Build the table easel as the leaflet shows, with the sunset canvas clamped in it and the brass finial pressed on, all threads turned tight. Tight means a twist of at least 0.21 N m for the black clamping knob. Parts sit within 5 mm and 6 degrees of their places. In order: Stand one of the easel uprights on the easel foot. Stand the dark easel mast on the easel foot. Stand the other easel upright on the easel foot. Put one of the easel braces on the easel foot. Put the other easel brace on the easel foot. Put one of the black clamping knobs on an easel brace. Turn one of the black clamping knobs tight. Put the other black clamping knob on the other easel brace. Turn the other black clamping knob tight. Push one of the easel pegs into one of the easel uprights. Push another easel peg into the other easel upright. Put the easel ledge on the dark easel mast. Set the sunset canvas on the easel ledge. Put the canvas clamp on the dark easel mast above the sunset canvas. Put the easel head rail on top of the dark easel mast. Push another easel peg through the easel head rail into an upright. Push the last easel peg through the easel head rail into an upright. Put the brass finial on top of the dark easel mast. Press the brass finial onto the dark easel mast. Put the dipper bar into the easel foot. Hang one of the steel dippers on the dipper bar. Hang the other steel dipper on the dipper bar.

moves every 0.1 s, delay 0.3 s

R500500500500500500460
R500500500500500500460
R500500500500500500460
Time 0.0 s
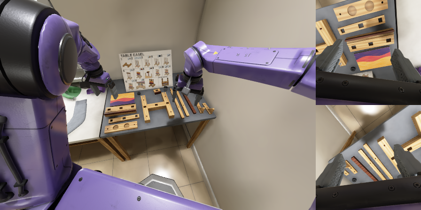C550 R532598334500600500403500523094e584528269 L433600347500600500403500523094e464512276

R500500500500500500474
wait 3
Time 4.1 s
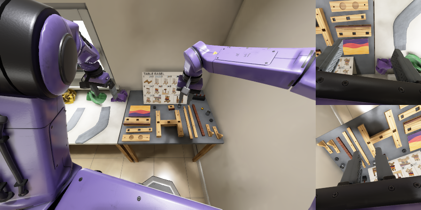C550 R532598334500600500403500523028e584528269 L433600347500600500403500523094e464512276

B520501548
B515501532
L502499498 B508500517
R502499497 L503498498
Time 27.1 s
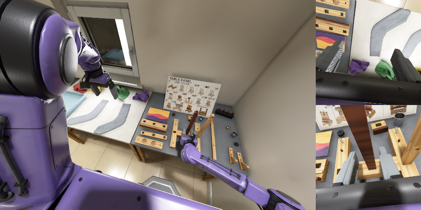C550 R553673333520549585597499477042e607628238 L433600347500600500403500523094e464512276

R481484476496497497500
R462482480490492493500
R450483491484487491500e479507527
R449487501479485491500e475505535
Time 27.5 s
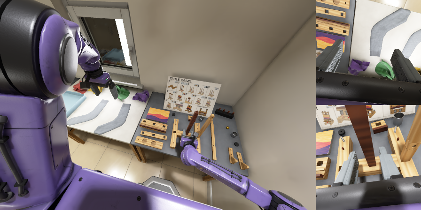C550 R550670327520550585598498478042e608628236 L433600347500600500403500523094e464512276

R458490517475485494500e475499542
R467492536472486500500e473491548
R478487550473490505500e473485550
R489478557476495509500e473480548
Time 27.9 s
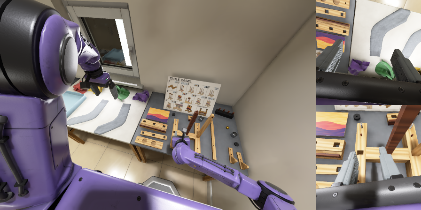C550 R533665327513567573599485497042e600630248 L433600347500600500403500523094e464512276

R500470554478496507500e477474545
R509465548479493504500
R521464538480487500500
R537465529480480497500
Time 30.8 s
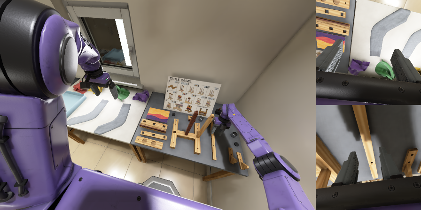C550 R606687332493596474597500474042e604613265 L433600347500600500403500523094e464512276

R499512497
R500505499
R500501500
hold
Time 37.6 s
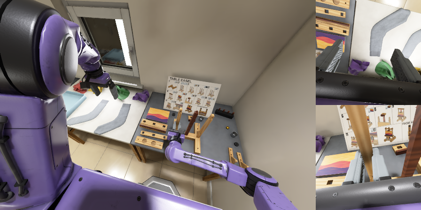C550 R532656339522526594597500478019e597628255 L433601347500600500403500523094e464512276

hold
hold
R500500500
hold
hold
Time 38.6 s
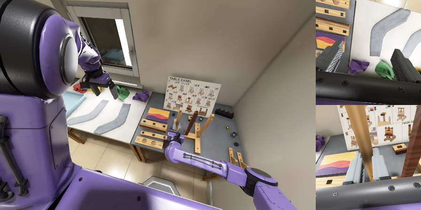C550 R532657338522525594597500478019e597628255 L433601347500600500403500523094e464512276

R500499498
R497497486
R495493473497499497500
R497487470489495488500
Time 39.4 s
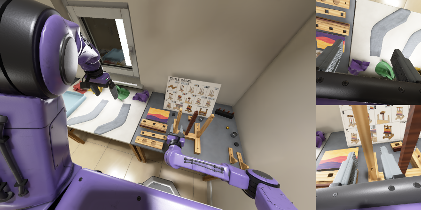C550 R531654330521531593598490482046e600626254 L433600347500600500403500523094e464512276

R507479490472476473500
R507479489473474474500
R507478489473472476500e514466514
R507478489474469478500e513467510
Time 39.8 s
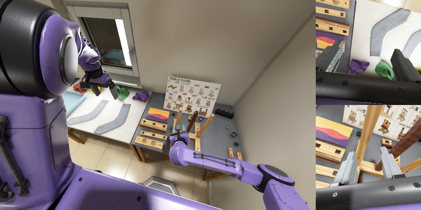C550 R533646325515556581587454515046e607616259 L433601347500600500403500523094e464512276

R507478489474468480500e512468508
R507477488475466482500e511468507
R507477488475465484500e510469506
R507476488476463487500e509471504
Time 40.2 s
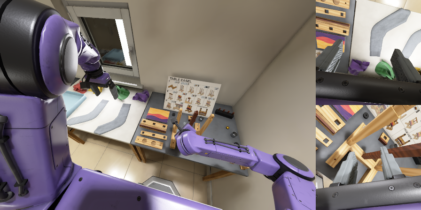C550 R536638321509577563557444560046e612603264 L433600347500600500403500523094e464512276

R507476488477462490500
R507476488478461493500
R508475488479460495500
R507475488479459498500
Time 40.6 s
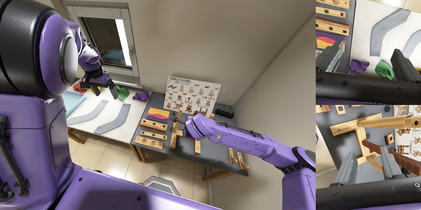C550 R539629316501593536505464593046e615592265 L433601347500600500403500523094e464512276

R507475487480459500500e502479502
R506476488482461503500
R506477489484463505500
R505480491486468506500
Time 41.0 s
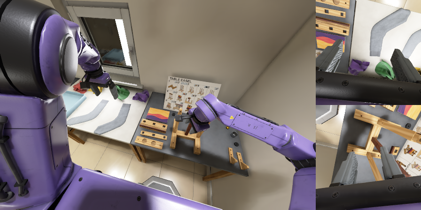C550 R541621312495599512461487591046e616583266 L433600347500600500403500523094e464512276

R505484492489475505500
R503490495494485503500
hold
hold
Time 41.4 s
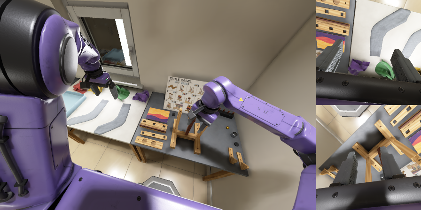C550 R543613308488599488425499566046e616576267 L433600347500600500403500523094e464512276

R500500500499500500500
hold
hold
B501500501
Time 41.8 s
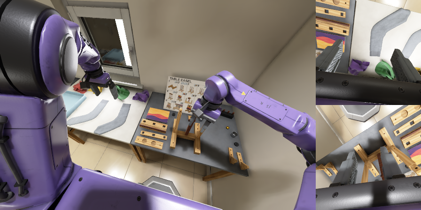C550 R544611307488598484419500559046e616575267 L433600347500600500403500523094e464512276

B506500510
B516500526
R499501502 L499501502 B527501545
B535502560
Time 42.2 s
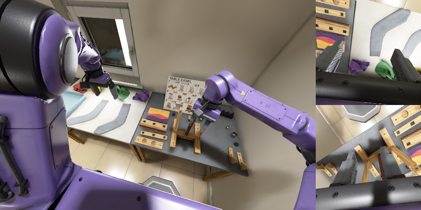C550 R544611307488598483419500559046e616575268 L433600347500600500403500523094e464512277

L497503505 B539503567
R497501503 B540503566
R498499499 B537502560
B529502549
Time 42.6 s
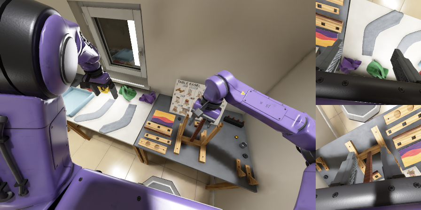C550 R544611307488598483419500559046e615575272 L433600347500600500403500523094e462512277

B519501533
L501498497 B509501514
R501499496 L502498497
R502499496
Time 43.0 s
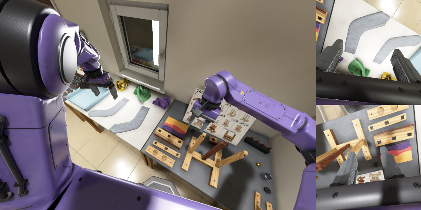C551 R544611307488598483419500559046e616575268 L433601346500600500403500523094e463512275

hold
hold
hold
hold
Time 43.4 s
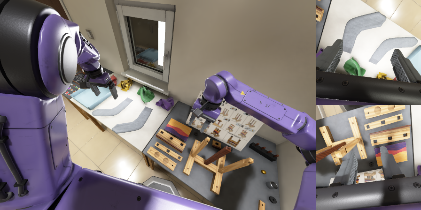C550 R544611307488598483419500559046e616575267 L433600347500600500403500523094e464512276

hold
hold
R504510512507502496500 B500500500
R509521528514503492500
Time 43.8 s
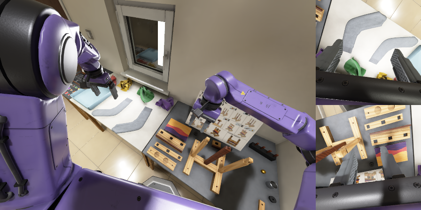C550 R544611307488598483419500559046e616575266 L433600347500600500403500523094e464512276

R515532546523504487500
R520536558530503485500
R524534566536500483500e498512501
R525529568539496483500
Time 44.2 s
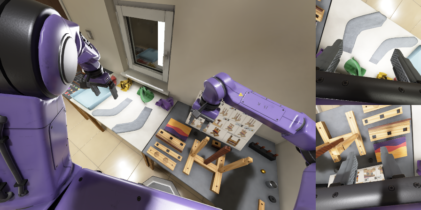C550 R546616313494600494421499561046e616576267 L433600347500600500403500523094e464512276

R522519567541491484500
R518511563541486485500
R512502557539480486500e510519486
R507495549537475487500e511522482
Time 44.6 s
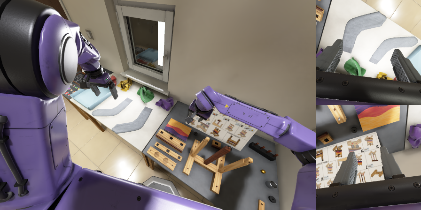C550 R554629337514592537419489557046e615581267 L433601347500600500403500523094e464512276

R502491538533471486500e514521477
R499490528529467485500
R497494516524465483500
R498500506519463481500
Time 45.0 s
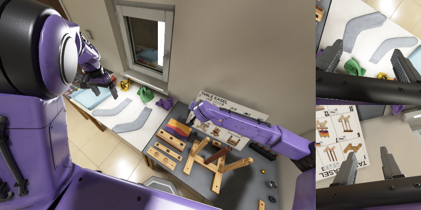C550 R559629358511561579405483527046e619587262 L433600347500600500403500523094e464512276

R504512492511463479500
R514525480504464477500
R528536470495470479500
R539543463488478483500
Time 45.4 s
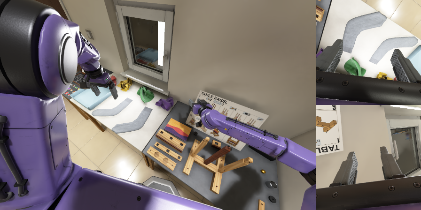C550 R558628363483537591402504480046e624588252 L433600347500600500403500523094e464512276

R548543460483489489500
R552541458480497494500
R552538455477504499500
R551537452475509503500
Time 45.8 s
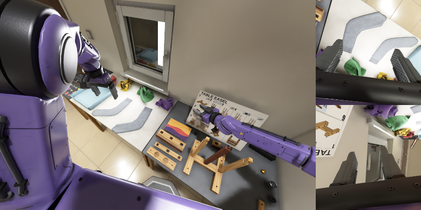C550 R568641352463550578419523447046e629575245 L433600347500600500403500523094e463512276

R548537448474513505500
R545538445473515506500
R541538442473516506500e476465524
R538537440474516505500e475473528
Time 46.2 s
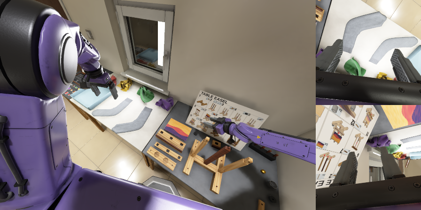C550 R586656335466570563416508446046e627557245 L433600347500600500403500523094e464512276

R537534438474517504500e476481528
R537530436474518503500e477488528
R537526434475519502500e479493527
R538522433476520500500
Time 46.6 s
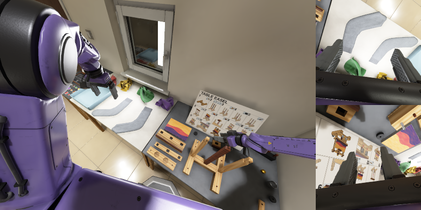C550 R601669314471585543408486465046e619547253 L433600347500600500403500523094e464512276

R539517433476521499500
R540512432477522498500
R540506432478523497500
R540501432479523496500
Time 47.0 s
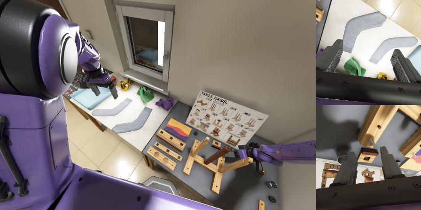C550 R614679290476595522403477494046e613546261 L433600347500600500403500523094e464512276

R540496433480524495500e491511515
R538493434481524495500e492511514
R534491440483523495500
R528492447486520495500
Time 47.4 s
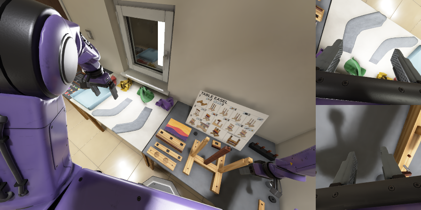C550 R631681262484599499406485531046e609548266 L433600347500600500403500523094e464512276

R518501463490514496500
R508511478495507497500
R502512490
hold
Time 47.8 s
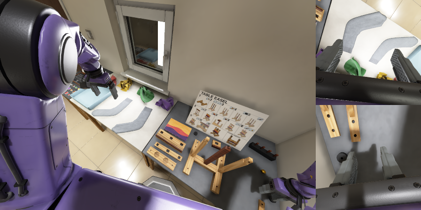C550 R641678243487598485416497555046e609552268 L433600347500600500403500523094e464512276

R500501500
hold
hold
R498511498
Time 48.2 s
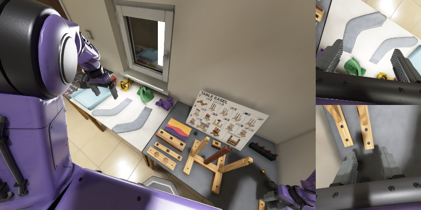C550 R642681239488598483418500558046e611555268 L433600347500600500403500523094e464512276

R497522496
R496532495499501500500
R496533495e509527498
R496529495e507525499
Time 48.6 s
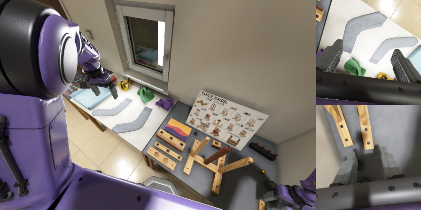C550 R642683239488598483418500558046e613558267 L433600347500600500403500523094e464512276

R497522496
R498512498
hold
hold
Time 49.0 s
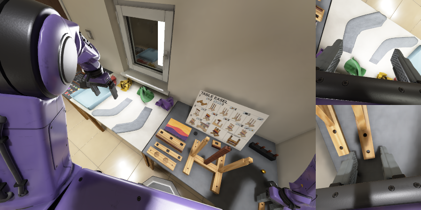C550 R640695237488598482419500558046e615567267 L433600347500600500403500523094e463512276

hold
R500500499500500500460
R500500499500500501460
R500500500500500500460
R500500500500500500500
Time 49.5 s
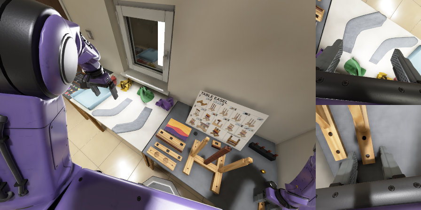C550 R640697237488598482419501558046e616568267 L433601347500600500403500523094e464512276

R500493500
R500480500
R497469510500501502500
R490464528500502505500
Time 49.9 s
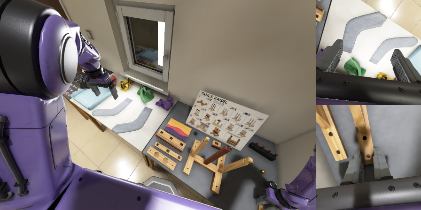C550 R640697237488598482419500558023e616568267 L433601347500600500403500523094e464512276

R481467546498504508500
R472475558496505511500e462491530
R465484563493505512500
R461488563490504512500
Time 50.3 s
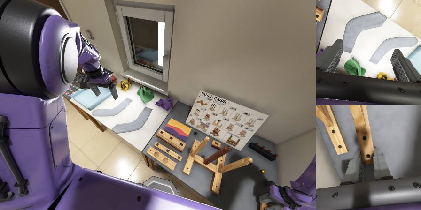C550 R638687243484597483420497560023e609558272 L433600347500600500403500523094e464512276

R464489563489501508500
R471489565488497503500
R475490565492492496500e454508522
R473491563499489489500
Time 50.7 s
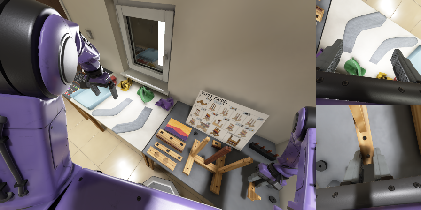C550 R626680265470592475424493565023e595559281 L433600347500600500403500523094e464512276

R468492553509489487500
R466493537517491490500
R473499518517495494500
R484510503511498497500
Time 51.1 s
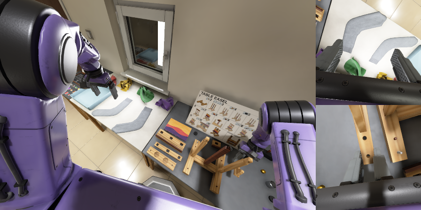C550 R615676289479592466418503557023e576559288 L433600347500600500403500523094e463512276

R494515497
hold
R500504500
hold
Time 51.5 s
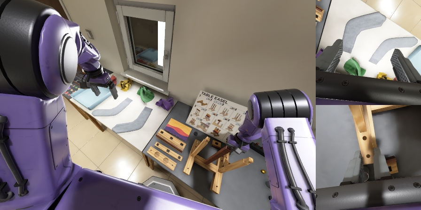C550 R607677296489598482414500552023e572553288 L433600347500600500403500523094e464512276

hold
hold
hold
hold
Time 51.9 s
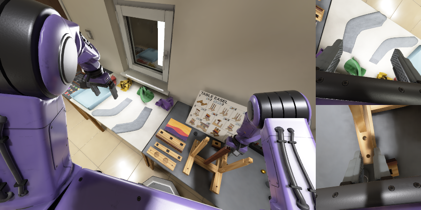C550 R606679295489598482414500552023e572554288 L433600347500600500403500523094e464512276

hold
hold
hold
R499500500
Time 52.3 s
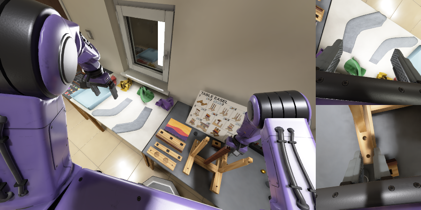C550 R606679295489598482414500552023e572554288 L433600347500600500403500523094e464512276

R499502499
R498503499
R499504499
R499504500
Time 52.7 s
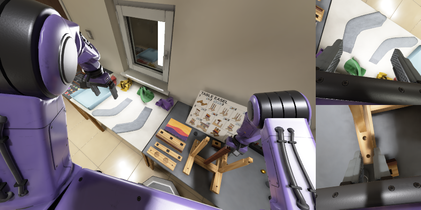C550 R606679296489598482414500552023e572554288 L433600347500600500403500523094e464512276

R500505500e498506502
R500506499
R500507499
R500507500
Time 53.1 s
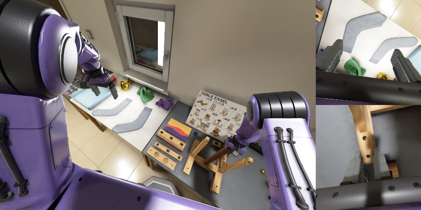C550 R606681295489598482415500552023e572555288 L433600347500600500403500523094e464512276

R500507500
R500506500
R500506500
R500506500
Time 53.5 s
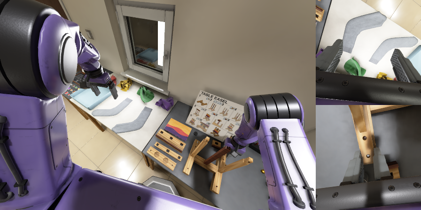C550 R606683295489598482415500552023e572558289 L433600347500600500403500523094e464512276

R500507500
R500507500
R500506500
R500504500
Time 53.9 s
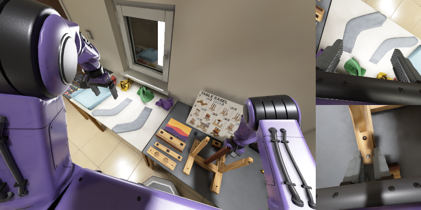C550 R606685295489598482414500552023e573560289 L433600347500600500403500523094e464512276

hold
R500500500
hold
hold
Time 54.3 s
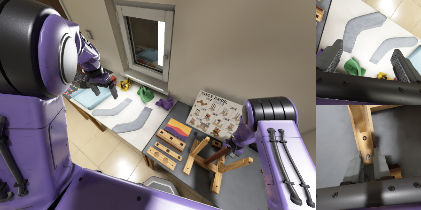C550 R606687295489598482415500552023e574561290 L433600347500600500403500523094e464512276

hold
hold
hold
R500500500500500500540
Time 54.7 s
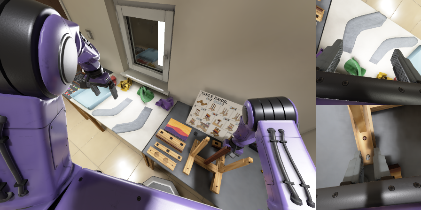C550 R606687295489598482414500552023e574561289 L433600347500600500403500523094e464512276

R500500500500499500540
R500500500500499500540
R500500500500500500513
hold
hold
